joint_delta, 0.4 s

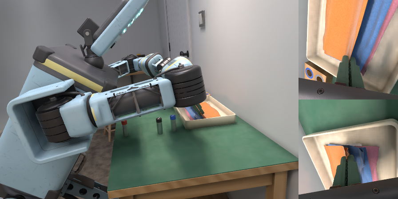R joints 134 6 -93 96 69 -87 2, 553 48 849, 48 0 -88, -88 2 -48, 2. L joints 137 57 -97 120 -110 75 -26, 560 255 847, 48 -1 -88, -88 2 -48, 2. Torso joints 262. Base. Camera 281 -805 1178, 7 96 -27, 99 -10 -11

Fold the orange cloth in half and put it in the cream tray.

R499499498515493494520498 L499510501520492502510503 B500500500
